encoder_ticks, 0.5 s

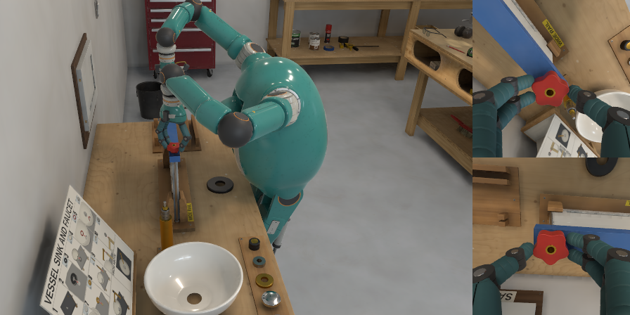R joints 121 68 -92 118 -63 81 154, 366 -150 329, 0 0 -100, -11 99 0, 39, tips 0 -29 146, 12 26 146, -12 27 147. L joints 89 78 -56 120 -73 100 -156, 367 241 328, 1 1 -100, -75 66 0, 39, tips 0 28 145, 12 -28 147, -12 -27 146. Torso joints 484. Base. Camera 419 1564 1069, -16 -84 -51, -98 17 3
3426,2823,996,3393,1326,2965,3800,39,0,-29,146,12,26,146,-12,27,147,3057,2935,1415,3414,1223,3190,271,39,0,28,145,12,-28,147,-12,-27,146,484,0,0,2048

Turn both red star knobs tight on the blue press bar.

3380,2824,1058,3393,1311,2997,3300,48,0,-33,146,12,32,146,-12,31,147,3089,2941,1376,3412,1235,3175,783,47,0,33,145,12,-31,147,-12,-31,146,483,0,0,2048
